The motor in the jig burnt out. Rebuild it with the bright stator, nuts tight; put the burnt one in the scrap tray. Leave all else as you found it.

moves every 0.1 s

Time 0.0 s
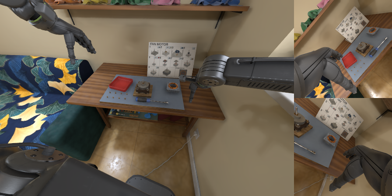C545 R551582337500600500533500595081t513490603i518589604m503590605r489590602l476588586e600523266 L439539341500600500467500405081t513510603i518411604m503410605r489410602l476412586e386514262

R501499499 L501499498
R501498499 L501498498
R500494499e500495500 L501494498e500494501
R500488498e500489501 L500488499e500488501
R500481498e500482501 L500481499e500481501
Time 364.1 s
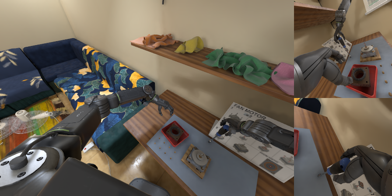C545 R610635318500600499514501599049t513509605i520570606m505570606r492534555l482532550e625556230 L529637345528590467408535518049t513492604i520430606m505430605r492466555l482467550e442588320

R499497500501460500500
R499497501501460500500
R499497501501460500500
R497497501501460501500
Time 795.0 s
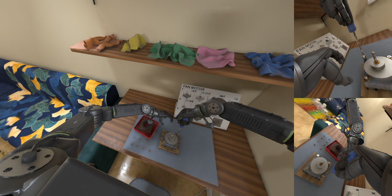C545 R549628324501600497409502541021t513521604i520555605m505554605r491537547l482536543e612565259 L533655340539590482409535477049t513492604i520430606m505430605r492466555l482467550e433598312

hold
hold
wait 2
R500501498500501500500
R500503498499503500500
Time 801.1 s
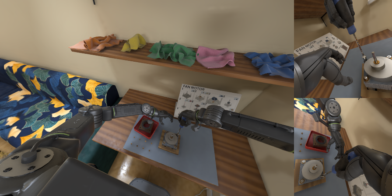C545 R550629325498600497455502589021t510521604i520554605m505554605r491537547l482536543e615564256 L533655340539590482409535477049t513492604i520430606m505430605r492466555l482467550e433598313

hold
hold
R499499499500502500500
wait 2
R500499499500506500500e499498502
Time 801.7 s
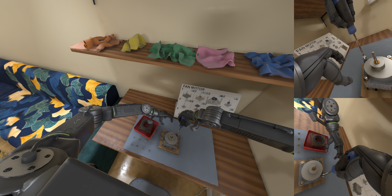C545 R550629325498600497458502591021t510521604i520554605m505554605r491537547l482536543e614565256 L533655340539590482409535477049t513492604i520430606m505430605r492466555l482467550e433598313

R500499499500511500500
R500499500500515500500
R500499500501516500500
R500499500501512500500
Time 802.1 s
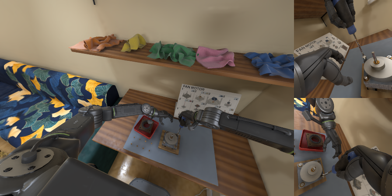C545 R550629325498600497467502594021t510521604i520555605m505554605r491537547l482536543e614565256 L533655340539590482409535477049t513492604i520430606m505430605r492466555l482467550e433598312

hold
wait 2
R499499499500502500500
hold
hold
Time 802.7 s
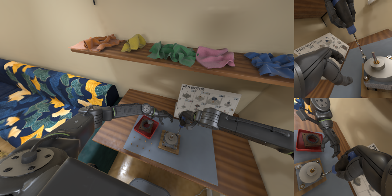C545 R550629325498600497474502597021t509521604i520554605m505553605r491537547l482536543e614566256 L533655340539590482409535477049t513492604i520430606m505430605r492466555l482467550e433598312

R500499499500506500500
R500499499500511500500
R500499499500515500500
R500499500501516500500
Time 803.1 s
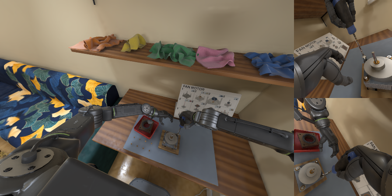C545 R550629325497600497484502599020t509521604i520555605m505553605r491537547l482536543e614567257 L533655340539590482409535477049t513492604i520430606m505430605r492466555l482467550e433598312

R500499500501513500500
hold
hold
R499499499
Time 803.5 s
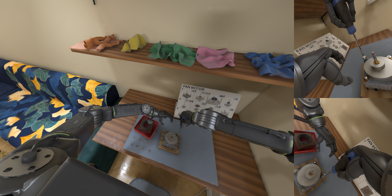C545 R550629325497600498491502600020t508521604i520554605m505553605r491537547l482536543e613568257 L533655340539590482409535477049t513492604i520430606m505430605r492466555l482467550e433598313

hold
hold
R499498499500498500500
R499498499500496500500
R499497500500493500500
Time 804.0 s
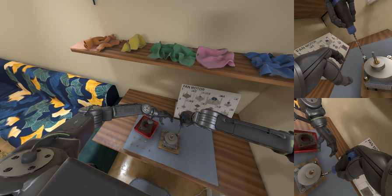C545 R550629325498600498488502599020t508521604i520554605m505553605r491537547l482536543e613568257 L533655340539590482409535477049t513492604i520430606m505430605r492466555l482467550e433598312

R499496500500493500500
R499495499500493500500
R499495499501494500500
R499494499501495501500
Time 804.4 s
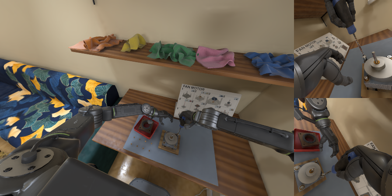C545 R550629325498600498479502598021t510521604i520555605m505553605r491537547l482536543e613567256 L533655340539590482409535477049t513492604i520430606m505430605r492466555l482467550e433598312

R498494499500497501500
R498494499500498501500
hold
hold
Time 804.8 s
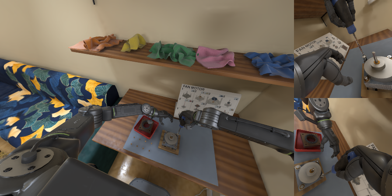C545 R550628325498600498476502597021t511521604i520555605m505553605r491537547l482536543e614567256 L533655340539590482409535477049t513492604i520430606m505430605r492466555l482467550e433598312

hold
R500496499500506500500
R500496499500510500500
R499496499501510500500
R499495499501506500500
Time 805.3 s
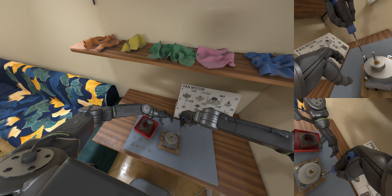C545 R550629325498600498483502598021t510521604i520555605m505553605r491537547l482536543e613567256 L533655340539590482409535477049t513492604i520430606m505430605r492466555l482467550e433598312

R499495498500498500500e501493501
R499495499500491500500
R499495499500491500500
hold
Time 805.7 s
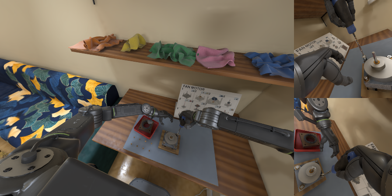C545 R550628325498600497477502597021t511521604i520555605m505553605r491537547l482536543e614566256 L533655340539590482409535477049t513492604i520430606m505430605r492466555l482467550e433597312

hold
hold
hold
R499496499501507501500
R499496499501511501500
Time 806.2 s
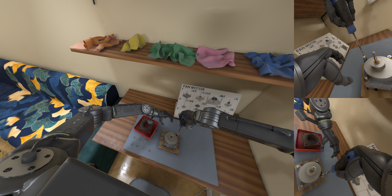C545 R550628325498600498476502597021t511521604i520555605m505553605r491537547l482536543e614565256 L533655340539590482409535477049t513492604i520430606m505430605r492466555l482467550e433597312

R499496499500511501500
R499496499500506500500
R499496499500496500500
R499496498500488500500
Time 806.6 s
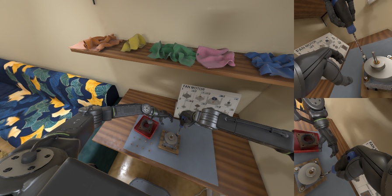C545 R550628325498600498482502598021t510521604i520555605m505553605r491537547l482536543e613566257 L533655340539590482409535477049t513492604i520430606m505430605r492466555l482467550e433597312

R499496498500488500500
hold
hold
hold
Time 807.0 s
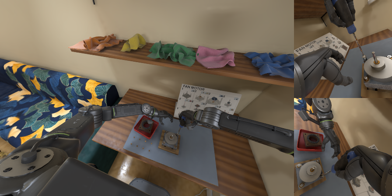C545 R550628324498600497472502596021t512521604i520556605m505553605r491537547l482536543e614565256 L533655340539590482409535477049t513492604i520430606m505430605r492466555l482467550e433597312

hold
R499496499500509500500
R499496499501515501500
R499495499501515501500
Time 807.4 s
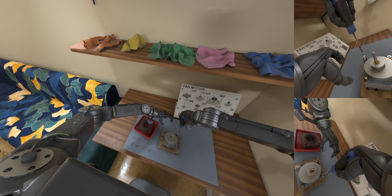C545 R550628324498600498480502598021t511521604i520555605m505553605r491537547l482536543e614566256 L533655340539590482409535477049t513492604i520430606m505430605r492466555l482467550e433597312

R499495499501508500500
R499496499500495500500t513524491i497485494
R499496499500485500500
R499496499500485500500e502488500
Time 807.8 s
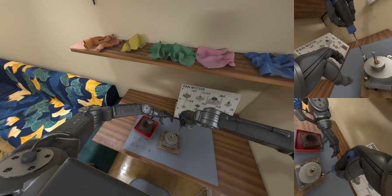C545 R550628324498600497474502596021t512521604i520556605m505553605r491537547l482536543e614566256 L533655340539590482409535477049t513492604i520430606m505430605r492466555l482467550e433597312

Re501490501
hold
hold
hold
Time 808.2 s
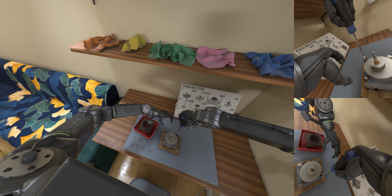C545 R550628325498600497468502595021t513521604i520556605m505552605r491537547l482536543e614564256 L533655340539590482409535477049t513492604i520430606m505430605r492466555l482467550e433597312

R498496499500496500500
R498496499500493500500
hold
hold
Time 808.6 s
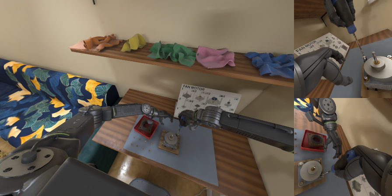C545 R550628325499600497462502593020t515521604i520556605m505552605r491537547l482536543e614564256 L533655340539590482409535477049t513492604i520430606m505430605r492466555l482467550e433597312

R499496498500499501500
hold
Rt508523492i498484495m500494497
R499496499
hold
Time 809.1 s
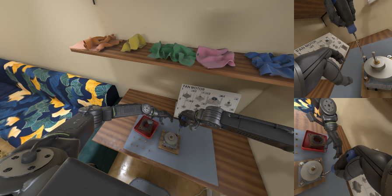C545 R550628324498600497462502592020t515521604i520556606m505552605r491537547l482536543e614563256 L533655340539590482409535477049t513492604i520430606m505430605r492466555l482467550e433597312

R499497499500499500500
R499497499500495500500t507523492
R499496499500493500500
hold
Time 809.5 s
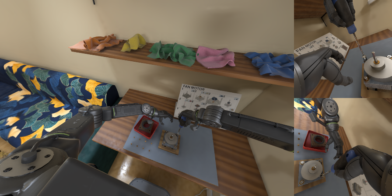C545 R550628325498600497457502590020t516521604i520556606m505552605r491537547l482536543e614563256 L533655340539590482409535477049t513492604i520430606m505430605r492466555l482467550e433597312

Rt505523492
hold
hold
R498496498501498500500
R498496498501495500500t503523492m500495498
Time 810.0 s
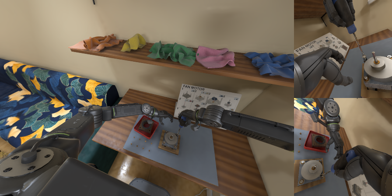C545 R550628325498600497454502589020t516521604i520556606m505551605r491537547l482536543e614563256 L533655340539590482409535477049t513492604i520430606m505430605r492466555l482467550e433597312

hold
R499496499500497500500
hold
Rt500523492m500496498
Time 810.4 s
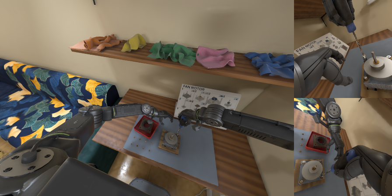C545 R550627325499600497451502587020t517521604i520556606m505551604r491537547l482536543e615562256 L533655340539590482409535477049t513492604i520430606m505430605r492466555l482467550e433598313

R500500499500499500500
hold
Rt500523492
hold
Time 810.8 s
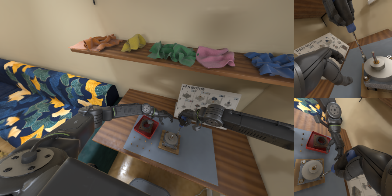C545 R550628325499600497450502587020t516521604i520556606m504551604r491537547l482536543e615562256 L533655340539590482409535477049t513492604i520430606m505430605r492466555l482467550e433598312

R499498499t500520494i498487496m500497499
R499497499t500518494m501498499
R499495499t500517495i498488496
R499494499t500516495m501498499
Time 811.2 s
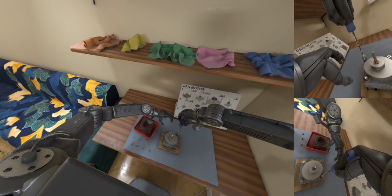C545 R550627325499600497451502587020t514521604i520556606m505552605r491537547l482536543e615562256 L533655340539590482409535477049t513492604i520430606m505430605r492466555l482467550e433598312

R500492499t500515496i498489497
R500491499m500498500
R499492499t500515496i498488496
R499495498
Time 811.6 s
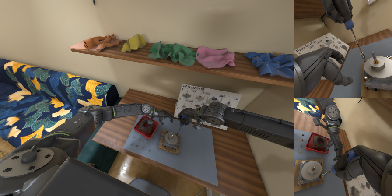C545 R550625325499600497451502587021t513521604i520556605m505553605r491537547l482536543e615561256 L533655340539590482409535477049t513492604i520430606m505430605r492466555l482467550e433598312

R499498498499499500500t501514496
Ri498489497
hold
R499499499500500500500
R499498499i498490497m500499499 L498498499
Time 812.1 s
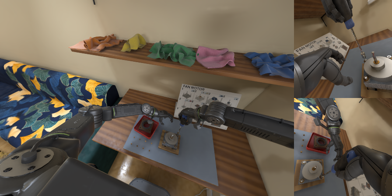C545 R550624325499600497450502586021t513521604i520556606m505552605r491537547l482536543e615560256 L533655340539590482409535477049t513492604i520430606m505430605r492466555l482467550e433598312

R499495499t501513497i499491497 L492495498500498502500
R499490499 L483491498501496504500
R499479499t500512497m501499500 L469484497502493507500
R500470498 L458478496502491509500e465447515
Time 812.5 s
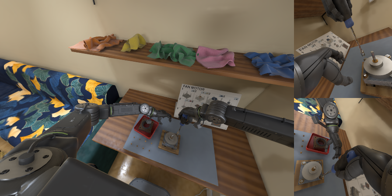C545 R550622325499600496450502587021t512521604i520556605m505553605r491537547l482536543e615559256 L529653340536592484409531474049t513492604i520430606m505430605r492466555l482467550e428593314

R502464495500502500500 L448473495502489512500e461437513
R507464490500505500500 L443471493502488513500
R519473479500512500500t501511498 L441470493502487514500
R531483467500519500500 L440470493502486514500
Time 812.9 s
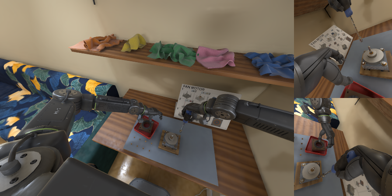C545 R552611322498600497454502589021t512521604i521556605m505553605r491537547l482536543e618554252 L511644339525596491409520463049t513492604i520430606m505430605r492466555l482467550e414576315

R541492457500525501500 L440469494503486514500
R546497451500528501500 L441470494503486514500
R547499450500529501500 L443471495503487514500
R544500453500528501500 L447474496502488513500
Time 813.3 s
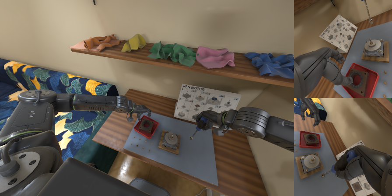C545 R566609309496600498482501598021t512521605i521556605m505553605r491537547l482536543e625555233 L491635338511599497414508450049t513492604i520430606m505430605r492466555l482467550e399569307

R536500461499523500500 L456479496502490511500
R527500471499517500500 L467484497501493509500
R516500482499511500500 L480490498501496506500
R508500491 L490496499500498503500
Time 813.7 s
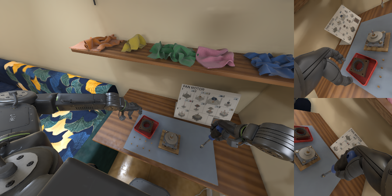C545 R576610298495600499504501600021t512521605i521556605m505553605r491537547l482536543e627556218 L479629337501600500418501442049t513492604i520430606m505430605r492466555l482467550e392564300

L496499500
hold
hold
hold
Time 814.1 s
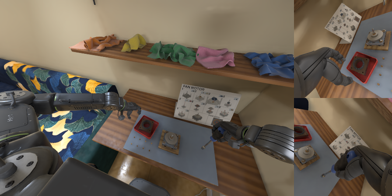C545 R577610297495600499506502600021t512521605i521556605m505553605r491537547l482536543e626556217 L478629337500600499419500441049t513492604i520430606m505430605r492466555l482467550e391564300

B499502495
Rt502511497i498491498m500499500 B498510482
B497519464
B496528449
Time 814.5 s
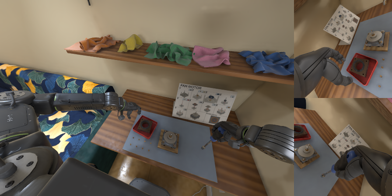C545 R576610297495600499506502600021t512521605i520556606m505553605r491537547l482536543e625556217 L478629337500600500419500441049t513492604i520430606m505430605r492466555l482467550e389564300

B495533440
B494534437
B495531442
B496525454
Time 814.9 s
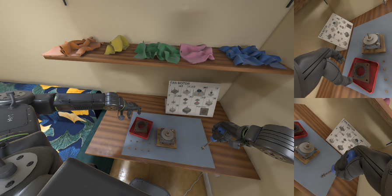C545 R577609297496600499506502600021t513521604i520556606m505553605r491537547l482536543e627556217 L479629337500600499419500442049t513492604i520430606m505430605r492466555l482467550e392564300

B498515472
hold
hold
hold
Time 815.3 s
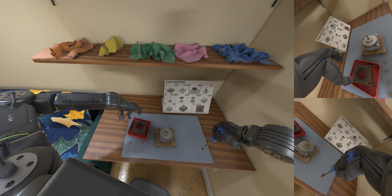C545 R577610297495600498506502600021t513521604i520556606m505553605r491537547l482536543e627556216 L479629337500600499419500442049t513492604i520430606m505430605r492466555l482467550e392564300

hold
hold
hold
hold
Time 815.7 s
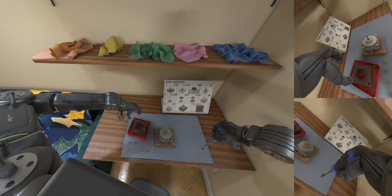C545 R577610297495600499506502600021t513521604i520556606m505553605r491537547l482536543e627556217 L478629337500600499419500441049t513492604i520430606m505430605r492466555l482467550e391564300

hold
hold
hold
hold
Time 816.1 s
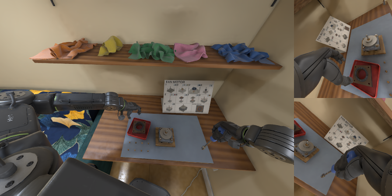C545 R577610297495600499506502600021t513521604i520556606m505553605r491537547l482536543e626556217 L478629337500600499419500442049t513492604i520430606m505430605r492466555l482467550e391564300

R500507500
R502517501
R504531502
R505541502
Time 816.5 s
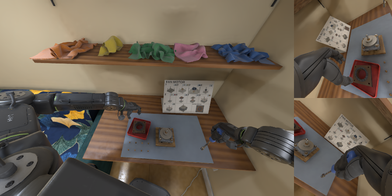C545 R577614298495600498506502600021t513521604i520556606m505553605r491537547l482536543e626558218 L478629337500600499419500441049t513492604i520430606m505430605r492466555l482467550e391564300

R504548502
R502550501
R501550500
R500546499
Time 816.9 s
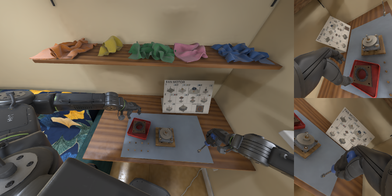C545 R578630299495600498506502600021t513521604i520556606m505553605r491537547l482536543e626563221 L478629337500600499419500441049t513492604i520430606m505430605r492466555l482467550e391564300

R500537498
R499528498e498509509
R499520498
R500514499
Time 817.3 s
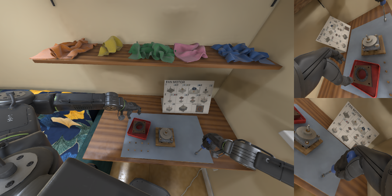C545 R578641299495600498506502600021t513521604i520556606m505553605r491537547l482536543e625567223 L478629337500600499419500441049t513492604i520430606m505430605r492466555l482467550e391564300

R500509499
hold
hold
hold
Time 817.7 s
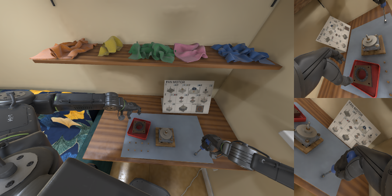C545 R579644299495600499506502600021t513521604i520556606m505553605r491537547l482536543e625568224 L478629337500600499419500441049t513492604i520430606m505430605r492466555l482467550e391564300

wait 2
R500499498
R501499497
hold
R501499497
hold
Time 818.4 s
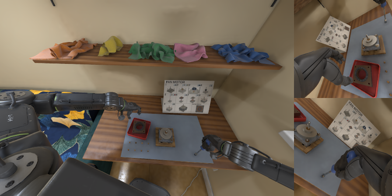C545 R579644298495600499506502600021t513521604i520556606m505553605r491537547l482536543e625568223 L478629337500600499419500442049t513492604i520430606m505430605r492466555l482467550e391564300

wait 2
Rt500509498i499493498
Rt500503500i499498500
Rt500499500i500501500m500501500
Rt500499500m500502500
